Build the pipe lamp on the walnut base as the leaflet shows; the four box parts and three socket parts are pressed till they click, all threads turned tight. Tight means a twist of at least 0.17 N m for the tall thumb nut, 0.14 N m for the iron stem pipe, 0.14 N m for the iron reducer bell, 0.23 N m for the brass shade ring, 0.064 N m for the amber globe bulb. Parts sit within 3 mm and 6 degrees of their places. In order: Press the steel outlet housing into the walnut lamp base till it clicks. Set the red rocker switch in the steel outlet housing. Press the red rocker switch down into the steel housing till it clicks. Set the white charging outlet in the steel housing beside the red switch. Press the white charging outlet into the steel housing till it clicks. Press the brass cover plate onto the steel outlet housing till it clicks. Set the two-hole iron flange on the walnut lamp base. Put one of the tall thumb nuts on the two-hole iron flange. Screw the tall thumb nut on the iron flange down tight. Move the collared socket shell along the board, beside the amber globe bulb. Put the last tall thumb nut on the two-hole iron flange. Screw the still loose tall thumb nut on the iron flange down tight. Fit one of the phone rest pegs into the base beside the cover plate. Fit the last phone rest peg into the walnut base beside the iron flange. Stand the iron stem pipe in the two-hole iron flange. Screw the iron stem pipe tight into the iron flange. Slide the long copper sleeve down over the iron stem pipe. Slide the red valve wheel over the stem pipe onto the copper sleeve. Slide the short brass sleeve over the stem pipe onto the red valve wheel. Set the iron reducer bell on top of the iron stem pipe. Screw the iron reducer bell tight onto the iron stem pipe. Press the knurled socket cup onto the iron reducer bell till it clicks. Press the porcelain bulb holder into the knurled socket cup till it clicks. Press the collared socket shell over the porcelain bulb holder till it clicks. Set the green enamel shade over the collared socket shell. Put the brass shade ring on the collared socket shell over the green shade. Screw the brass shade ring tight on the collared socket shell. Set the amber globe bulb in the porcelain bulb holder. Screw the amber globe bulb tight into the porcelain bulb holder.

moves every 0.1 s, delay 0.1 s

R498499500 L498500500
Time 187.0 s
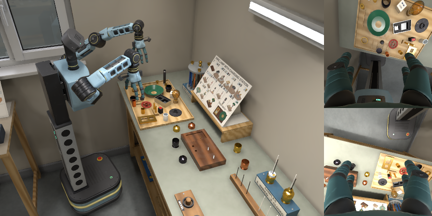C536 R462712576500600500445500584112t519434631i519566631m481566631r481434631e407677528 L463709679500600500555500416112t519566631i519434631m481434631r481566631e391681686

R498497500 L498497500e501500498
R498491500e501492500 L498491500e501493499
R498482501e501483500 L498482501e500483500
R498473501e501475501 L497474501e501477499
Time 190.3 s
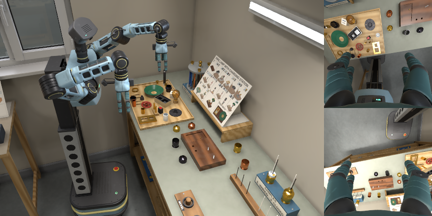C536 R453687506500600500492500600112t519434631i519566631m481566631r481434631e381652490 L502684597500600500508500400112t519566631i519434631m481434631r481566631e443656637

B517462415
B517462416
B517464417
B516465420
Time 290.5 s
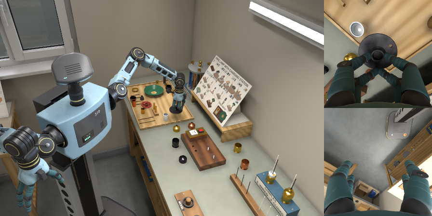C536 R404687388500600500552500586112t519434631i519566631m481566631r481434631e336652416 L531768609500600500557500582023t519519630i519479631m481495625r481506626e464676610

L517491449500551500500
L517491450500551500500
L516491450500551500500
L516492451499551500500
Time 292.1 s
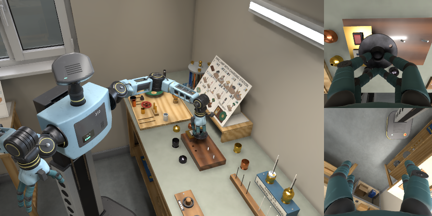C536 R404687388500600500552500586112t519434631i519566631m481566631r481434631e335652416 L555763542500600500517500402023t519519630i519480631m481495625r481506626e496708587

L513507458499535499500
L510509468499528499500
L506512481499517499500
L502512491500509499500
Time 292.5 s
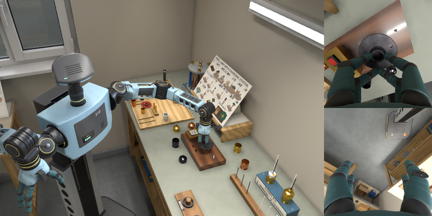C536 R404687388500600500552500586112t519434631i519566631m481566631r481434631e335652416 L560765530500600500481500402023t519519630i519480631m481495625r481506626e501711579

L500509498
hold
hold
hold
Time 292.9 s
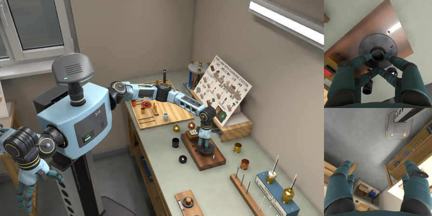C536 R404687388500600500552500586112t519434631i519566631m481566631r481434631e335653416 L560769527500600500473500404023t519519630i519480631m481495625r481506626e501713576

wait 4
L498498501
hold
hold
hold
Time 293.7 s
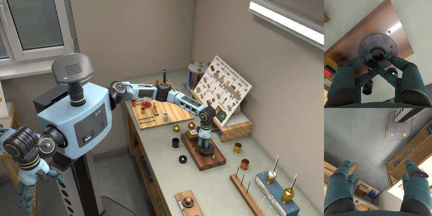C536 R404687388500600500552500586112t519434631i519566631m481566631r481434631e335652416 L560769528500600500473500404023t519519630i519480631m481495625r481506626e501713577

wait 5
L506499498
L512500496501500500500
L518502494
L518503493
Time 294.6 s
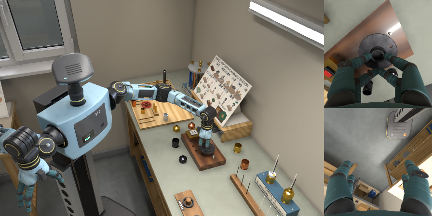C536 R404687388500600500552500586112t519434631i519566631m481566631r481434631e335652416 L563769527500600500473500404023t519519630i519480631m481495625r481506626e503713573

L513503495501501499500
L506502498
L501502500
L499502501
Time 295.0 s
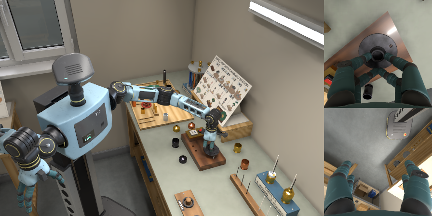C536 R404687388500600500552500586112t519434631i519566631m481566631r481434631e335653416 L567771525500600502473502404023t519519630i519480631m481495625r481506626e504714568

hold
hold
hold
Li500536480
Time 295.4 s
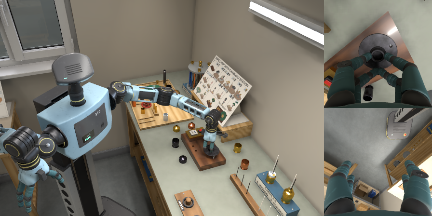C536 R404687388500600500552500586112t519434631i519566631m481566631r481434631e335652416 L567772525500600502472502404023t519519630i519480631m481495625r481506626e504714568

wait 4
L499500500
L498501500
L498503500
L498503500
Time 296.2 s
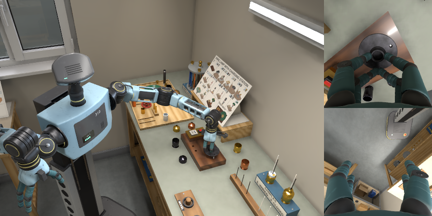C536 R404687388500600500552500586112t519434631i519566631m481566631r481434631e335652416 L567772525500600502472502404023t519519630i519480631m481495625r481506626e504714568

L499504500
L499504500
L499505500
L499506500
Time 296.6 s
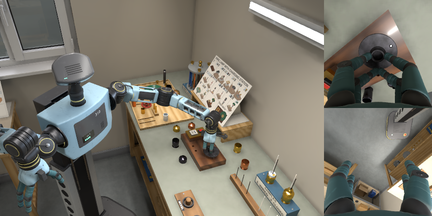C536 R404687388500600500552500586112t519434631i519566631m481566631r481434631e335652416 L567774525500600502472502404023t519519630i519480631m481495625r481506626e504715568

L499506500
L499506501
L499505501
L499505501
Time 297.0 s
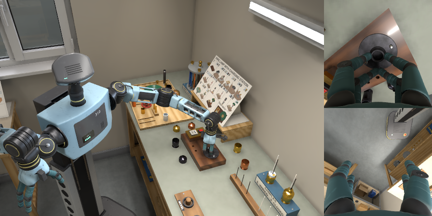C536 R404687388500600500552500586112t519434631i519566631m481566631r481434631e335652416 L567776525500600502472502404023t519519630i519480631m481495625r481506626e504715568

L499504500
Lt500479492
hold
hold
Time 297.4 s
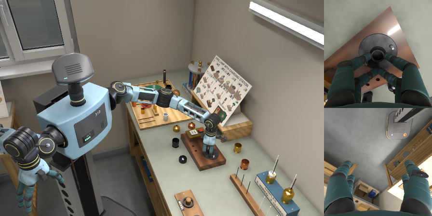C536 R404687388500600500552500586112t519434631i519566631m481566631r481434631e335652416 L567778525500600502472502404023t519519630i519480631m481495625r481506626e504716567

L498500500t500489496i500520492m500509495r500491495
Lt500499500i500499500m500499500r500499500
Lt500502500i500498500m500498500r500502500
L499500501t500504500i500496500m500496500r500504500
Lt500508500i500494500m500488502r500512502
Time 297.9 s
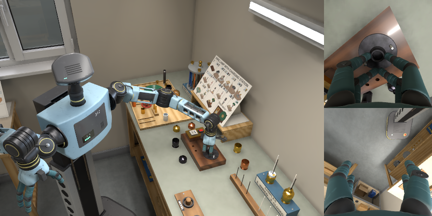C536 R404687388500600500552500586112t519434631i519566631m481566631r481434631e335652416 L567778525501600501472502404028t519521630i519477631m481493626r481508626e504716567

Lt500509501i500494500m500485504r500515504
Lt500509501i500497500m500485504r500514504
Lt500507501m500489503r500510503
L499500500i500501500m500493502r500506501
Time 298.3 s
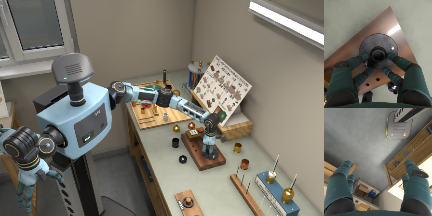C536 R404687388500600500552500586112t519434631i519566631m481566631r481434631e335652416 L567778525501600501472502404040t519528631i519472631m481481629r481520630e504716567

Lr500504501
L499496500
L499489500m500498500
L498479500t500499500m500499500
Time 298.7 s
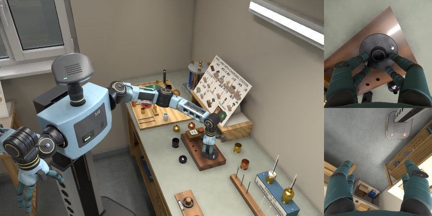C536 R404687388500600500552500586112t519434631i519566631m481566631r481434631e335652416 L567778525500600501472502404043t519532631i519473631m481474631r481526631e504716568

L496470500499500500500t500495500
L490466498
L484467496
L480472495
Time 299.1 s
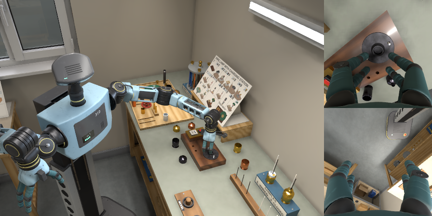C536 R404687388500600500552500586112t519434631i519566631m481566631r481434631e335652416 L565769525501600501472501404039t519528631i519473631m481473631r481526631e504713571

L479478494499500501500
L484485495
L490492497
hold
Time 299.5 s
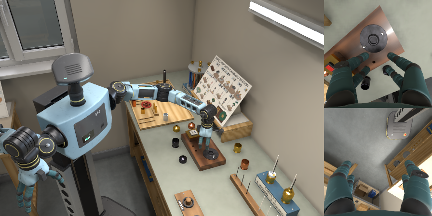C536 R404687388500600500552500586112t519434631i519566631m481566631r481434631e335652416 L560762523501600500472500404039t519528631i519473631m481473631r481526631e503711574

hold
L499499501
hold
B500501500
B496505500
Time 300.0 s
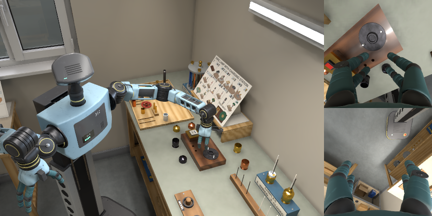C536 R404687388500600500552500586112t519434631i519566631m481566631r481434631e336652416 L559761523500600500472500404039t519528631i519473631m481473631r481526631e503711574

B488514500
B479525501
B471535501
B465543501
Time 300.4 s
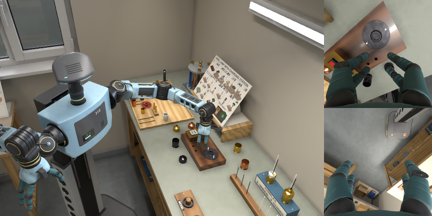C536 R402688395500600501552499586112t519434631i519566631m481566631r481434631e333653428 L558761531500600500472500404039t519528631i519473631m481473631r481526631e501711587

B461548501
B459550501
B459550501
B461548501
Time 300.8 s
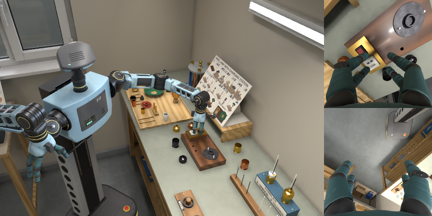C536 R399687423500600500551500586112t519434631i519566631m481566631r481434631e330652454 L554761558500600500473500404039t519528631i519473631m481473631r481526631e497711613

B465544501
B470537501
B477528501
B485518500
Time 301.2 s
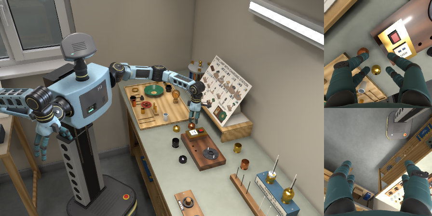C536 R396686446500600500551500586112t519434631i519566631m481566631r481434631e328652474 L551761582500600499473499404039t519528631i519473631m481473631r481526631e494711633

B494508500
hold
hold
hold
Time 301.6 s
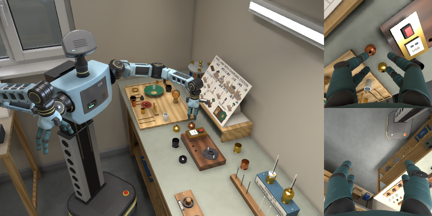C536 R396687449500600500551500586112t519434631i519566631m481566631r481434631e327653477 L550761585500600500473500404039t519528631i519473631m481473631r481526631e494711636

hold
hold
hold
hold
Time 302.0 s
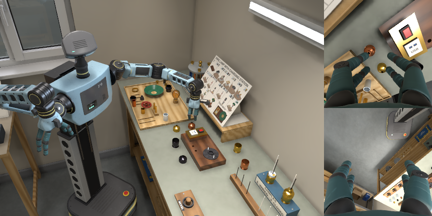C536 R396687449500600500551500586112t519434631i519566631m481566631r481434631e327653477 L550761585500600500473500404039t519528631i519473631m481473631r481526631e493711636

hold
hold
hold
hold
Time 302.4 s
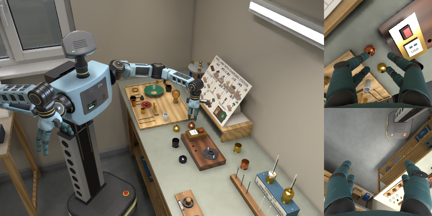C536 R396687448500600500551500586112t519434631i519566631m481566631r481434631e327652477 L550761584500600500473500404039t519528631i519473631m481473631r481526631e493711636

L496499508500499500500t500498500i500502500m500501500r500498500
L492498516500497500500i500501500r500499500
L487496527500494500500
L483495537500492500500
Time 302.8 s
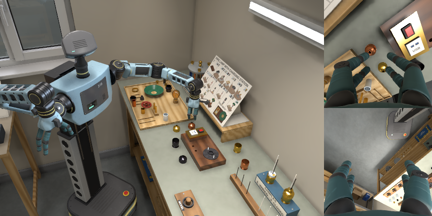C536 R396687449500600500551500586112t519434631i519566631m481566631r481434631e327652477 L549761586500600500474500403036t519526631i519474631m481474631r481526631e493711638

L478494549500489500500r500501500
L474493558500487500500
L470492566500484500500
L468492570500483501500
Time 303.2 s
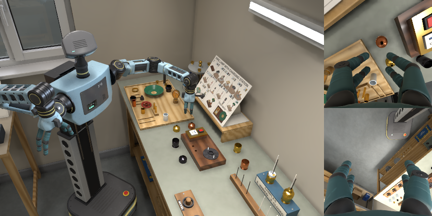C536 R396687449500600500551500586112t519434631i519566631m481566631r481434631e327652477 L542759603501600500487500401036t519526631i519474631m481474631r481526631e482703656

L466491573500481501500
L466491574500480501500
L466491575500479501500
L466491575500479501500e447455520
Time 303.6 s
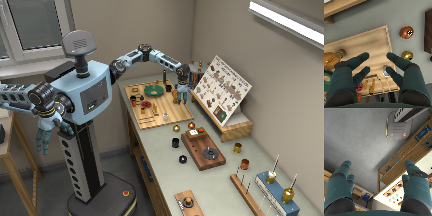C536 R396687449500600500551500586112t519434631i519566631m481566631r481434631e328652476 L531757627501600500508500400036t519526631i519474631m481474631r481526631e465687669

L466491575500478501500e449462514
L466492575500478501500e450468510
L465493575500478500500e454474506
L465493575501478500500
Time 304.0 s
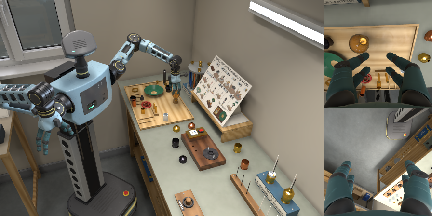C536 R396687449500600500551500586112t519434631i519566631m481566631r481434631e328652476 L520754652500600499533499406036t519526631i519474631m481474631r481526631e448675673

L465493575501478500500
L466493574501478501500
L466493574501479501500
L467493574501479501500
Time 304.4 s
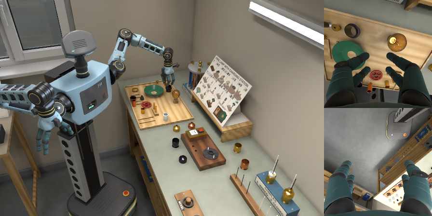C536 R396687449500600500551500586112t519434631i519566631m481566631r481434631e328652476 L510752674501600499553499415036t519526631i519474631m481474631r481526631e439671673

L467493574501479500500e481502501
L466493574501480500500
L466495573501481500500
L468500570501482501500
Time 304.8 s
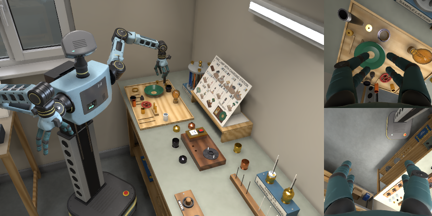C536 R396687449500600500551500586112t519434631i519566631m481566631r481434631e328653476 L498750701501600499574499432036t519526631i519474631m481474631r481526631e431671673

L474515559501483501500
L481532544501485501500
L488544527501487500500
L494547513501490500500
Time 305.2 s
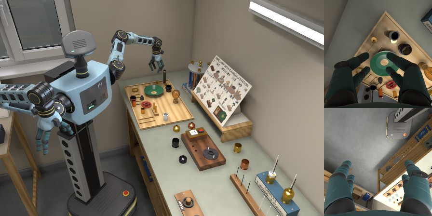C536 R395687449500600500551500586112t519434631i519566631m481566631r481434631e328653476 L490754719500600499584499446036t519526631i519474631m481474631r481526631e433675675

L498543504501493500500
L500537500
L501529499
L500521499
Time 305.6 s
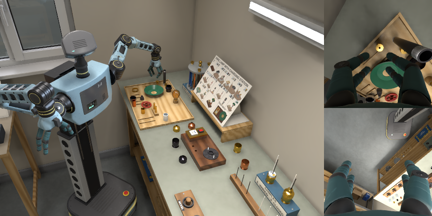C536 R396687449500600500551500586112t519434631i519566631m481566631r481434631e328653476 L488769723500600499589499455036t519526631i519474631m481474631r481526631e437682676

L500512499501500500500
hold
hold
hold
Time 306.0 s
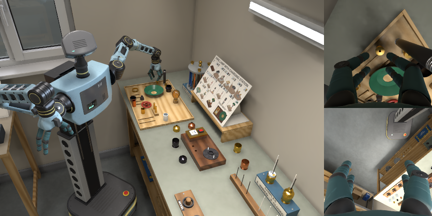C536 R396687449500600500551500586112t519434631i519566631m481566631r481434631e328652476 L488775723500600500589500455036t519526631i519474631m481474631r481526631e438684676

hold
L500500499
L500501499t500499500i500501500m500501500r500499500
L502509497r500498500
L503517496500499500500
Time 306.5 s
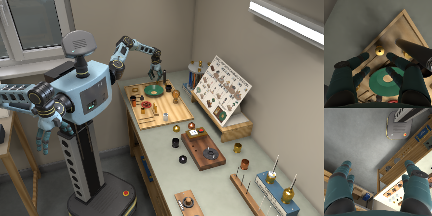C536 R396687449500600500551500586112t519434631i519566631m481566631r481434631e328652476 L489775723500600500589500455035t519525631i519474631m481474631r481526631e439685676

L503523496i500501500r500499500e508513501
L502523498e508514501
L501517499e505512501
L500511500
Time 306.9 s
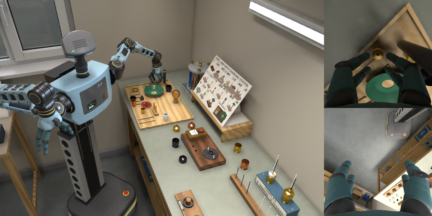C536 R396687449500600500551500586112t519434631i519566631m481566631r481434631e328652476 L490783722500600500590500456034t519525631i519475631m481475631r481525631e441689677

hold
L499501499
hold
L499499499
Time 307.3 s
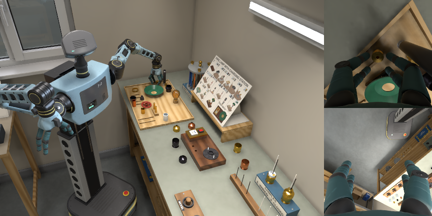C536 R396687449500600500551500586112t519434631i519566631m481566631r481434631e328652476 L490784722500600500590500456034t519525631i519475631m481475631r481525631e442690677

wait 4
L500499499
hold
hold
L500500499t500488500i500512500m500511500r500488500
hold
Lt500494500i500508500m500509500r500492500
L500499499t500496498i500507497m500505498r500494497
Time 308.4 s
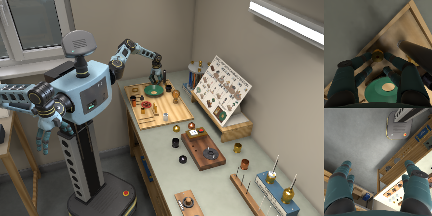C536 R396687449500600500551500586112t519434631i519566631m481566631r481434631e328652476 L490784722500600500590500456021t519517632i519481632m481483631r481516631e442690677

Lt500490495i500516493m500512495r500488494
Lt500484492i500524488m500519490r500480489
Lr500484492
Lt500483493i500526488m500512494r500488494
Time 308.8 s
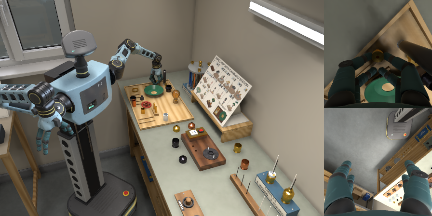C536 R396687449500600500551500586112t519434631i519566631m481566631r481434631e328652476 L490784721500600500590500456019t519517631i519482631m481493627r481506627e442690677

L499495499t500484494
L499489499
L499481499
L500473499
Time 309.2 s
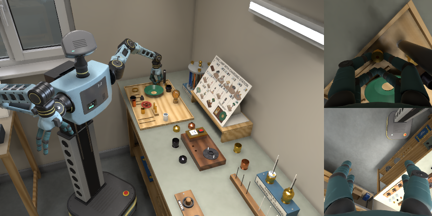C536 R396687449500600500551500586112t519434631i519566631m481566631r481434631e328652476 L490782721500600500590500456018t519516630i519482631m481494627r481505626e441688677

L500465499
L499460499
L499459499
L500461499
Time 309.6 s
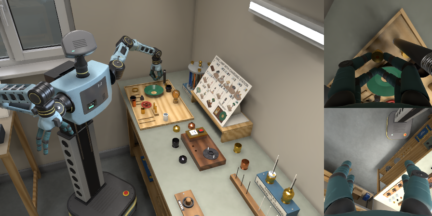C536 R396687449500600500551500586112t519434631i519566631m481566631r481434631e328652476 L490773721500600500590500456018t519516630i519482631m481494627r481505626e438684676

L500466499
L500473499
L500481499
L500489500
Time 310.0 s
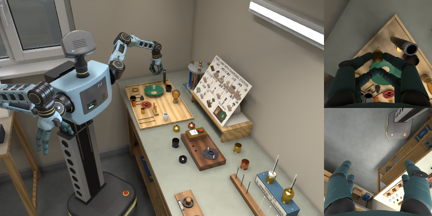C536 R396687449500600500551500586112t519434631i519566631m481566631r481434631e328652476 L490761721500600500590500455018t519516630i519482631m481494627r481505626e435678675

hold
hold
hold
B501499500
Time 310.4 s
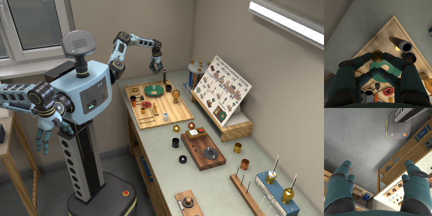C536 R396687449500600500551500586112t519434631i519566631m481566631r481434631e328652476 L490759721500600500590500455018t519516630i519482631m481494627r481505626e435677675

B506494500
B517485501
B529475501
B538467502
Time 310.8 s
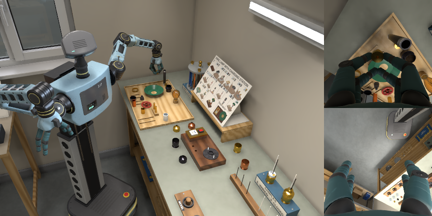C536 R397686446500600499551501586112t519434631i519566631m481566631r481434631e329652473 L491760718501600499590499456018t519516630i519482631m481494627r481505626e436677672

B543462502
B544461502
B540464501
B532471501
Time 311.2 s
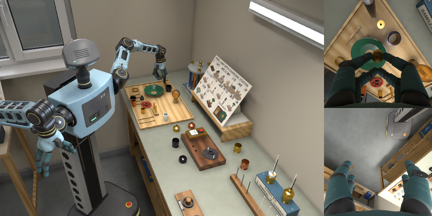C536 R406687420500600501551500586112t519434631i519566631m481566631r481434631e336652451 L498758693500600500590500456018t519516630i519482631m481494627r481505626e442677650

B522480501
B510491500
hold
hold
